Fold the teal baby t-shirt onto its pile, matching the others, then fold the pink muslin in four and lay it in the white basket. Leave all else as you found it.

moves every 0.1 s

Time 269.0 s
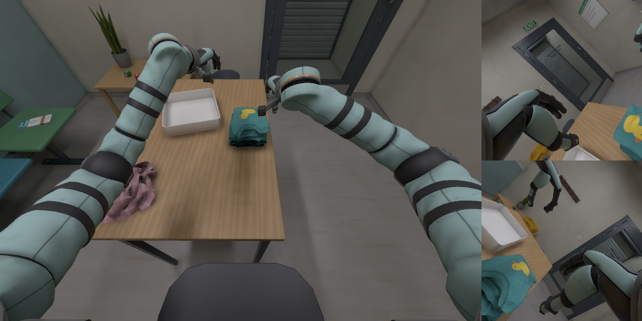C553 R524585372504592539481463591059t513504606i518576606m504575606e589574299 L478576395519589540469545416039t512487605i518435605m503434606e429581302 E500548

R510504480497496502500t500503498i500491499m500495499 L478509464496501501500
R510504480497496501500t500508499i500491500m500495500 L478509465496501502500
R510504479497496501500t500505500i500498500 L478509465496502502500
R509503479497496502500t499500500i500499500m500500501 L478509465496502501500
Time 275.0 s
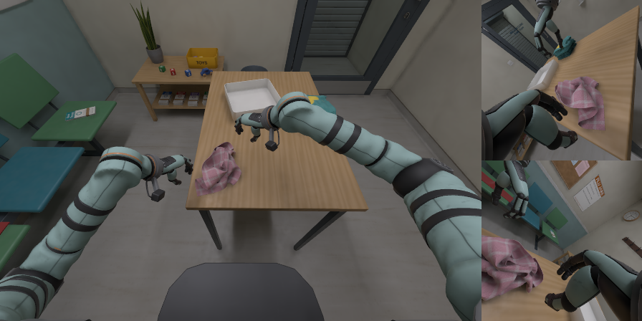C553 R502606355488597520418479554036t513515604i518563605m504563605e591579296 L456621324504600505447507415030t513482604i518440605m503439605e396609254 E500548

R472514515502489497500 L513520495497501503500
R471514515502489497500 L513520495498501502500
R471514515502489496500 L513520495498501502500
R473513513502490497500 L512518495497501502500
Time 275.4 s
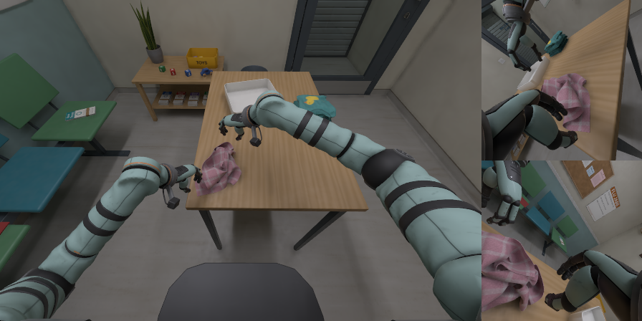C553 R490613362490597520409483539036t513515604i518563605m504563605e577579302 L462631322501600501446501416030t513482604i518440605m503439605e400613253 E500548

R484507508502494498500 L508511497
hold
hold
hold
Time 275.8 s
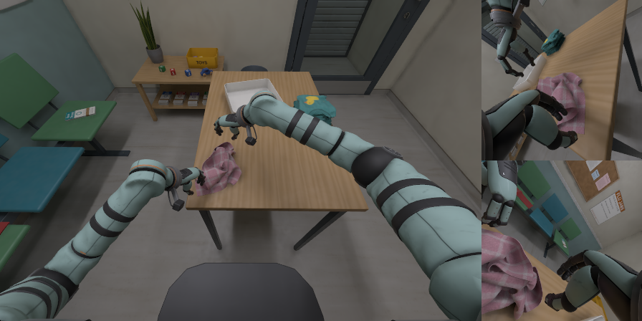C553 R487614363491597521408483536036t513515604i518563605m504563605e571579303 L463633322500600500446500416030t513482604i518440605m503439605e402614253 E500548

hold
hold
L500499500
L500499500
hold
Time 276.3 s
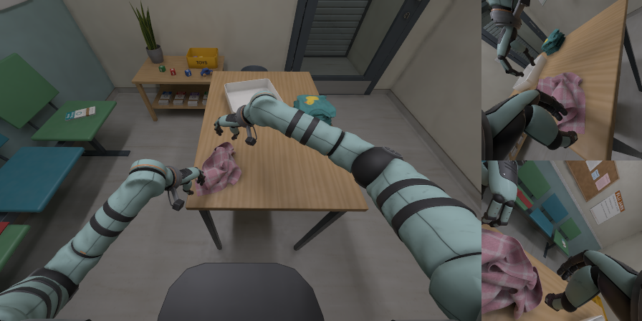C553 R487614363491597522408483536036t513515604i518563605m504563605e571579303 L463633322500600500446500416030t513482604i518440605m503439605e402614253 E500548

hold
R499499498498507501500t500501500i500499500m500499500 L501500499
R497501497496514501500t501509499i500495499m500498499 L500501499
R497501496495517501500t500502500i500499500m500498500 L500501499
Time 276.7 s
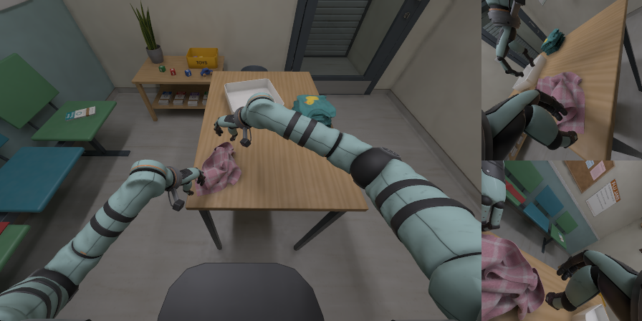C553 R486615363492598519414484548031t513519604i518561605m504562604e571579303 L463633322500600500446500416030t513482604i518440605m503439605e402614253 E500548

R497501496495517500500t500505500i500497500 L500501499e504503499
R498501496496517500500t501516496i500490498m500494499 L501501499
R498501496496517501500t500499500i500501500m500500501 L501501499
R497501496495517501500t500508498i500495499m500497499 L501501499
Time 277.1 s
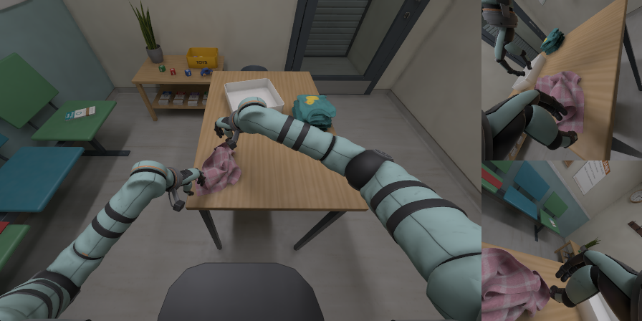C553 R486616361495599514427487568017t514527602i518555604m504559604e568581302 L463634322500600500446500416030t513482604i518440605m503439605e403615252 E500548

R498501496495517500500t499492502i500504501m500501501 L501501499
R498501496496517500500i500502501 L501501499
R498501496496517500500 L500502499
R497501496495517500500 L500502499
